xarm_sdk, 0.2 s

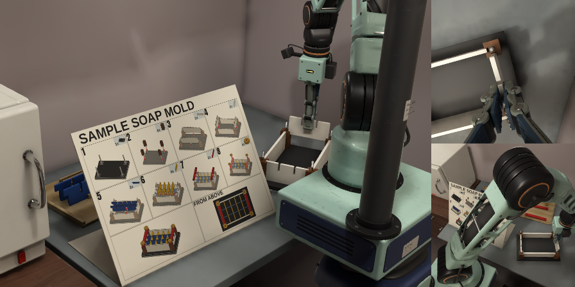R 384 -316 106, 1 -2 -100, 38 -93 2, 5. Base. Camera -543 996 796, 62 -65 -43, -71 -70 3
arm.set_servo_cartesian([384.0, -315.9, 105.7, 178.8, -0.1, 22.1])
arm.set_gripper_position(31)
base.move(0.0, 0.0, 0.0)

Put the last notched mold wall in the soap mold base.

arm.set_servo_cartesian([384.0, -315.9, 100.7, 178.8, -0.2, 22.1])
arm.set_gripper_position(0)
base.move(0.1, -0.1, 0.0)
